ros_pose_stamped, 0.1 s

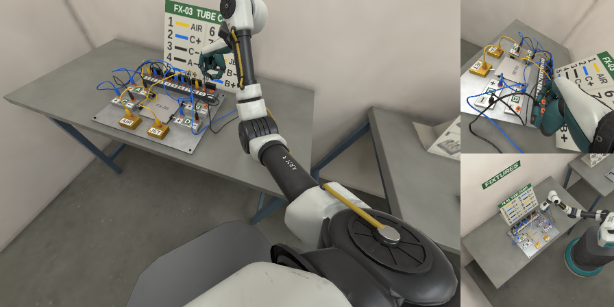R 649 -239 158, -9 13 -99, 84 55 -1, 1, tips 17 35 106, 19 58 108, 7 45 63, -10 43 56, -22 42 51. Base. Head -27 48. Camera 143 -39 486, 46 -30 -84, -44 -89 8
pose: {position: {x: 0.6493, y: -0.2388, z: 0.1575}, orientation: {x: -0.475, y: -0.877, z: -0.034, w: 0.069}}
gripper: {position: 0.0015}
thumb: {thumb_x: 0.0168, thumb_y: 0.0350, thumb_z: 0.1064}
index: {index_x: 0.0192, index_y: 0.0579, index_z: 0.1084}
middle: {middle_x: 0.0065, middle_y: 0.0450, middle_z: 0.0625}
ring: {ring_x: -0.0101, ring_y: 0.0430, ring_z: 0.0561}
little: {little_x: -0.0219, little_y: 0.0419, little_z: 0.0509}
base: {forward: 0.0000, left: 0.0000, turn_left: 0.000}
head: {pan: -0.469, tilt: 0.838}

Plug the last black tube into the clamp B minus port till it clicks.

pose: {position: {x: 0.6479, y: -0.2250, z: 0.1483}, orientation: {x: -0.474, y: -0.853, z: -0.105, w: 0.189}}
gripper: {position: 0.0000}
thumb: {thumb_x: 0.0194, thumb_y: 0.0505, thumb_z: 0.0974}
index: {index_x: 0.0212, index_y: 0.0436, index_z: 0.0989}
middle: {middle_x: 0.0066, middle_y: 0.0446, middle_z: 0.0628}
ring: {ring_x: -0.0102, ring_y: 0.0433, ring_z: 0.0559}
little: {little_x: -0.0214, little_y: 0.0415, little_z: 0.0510}
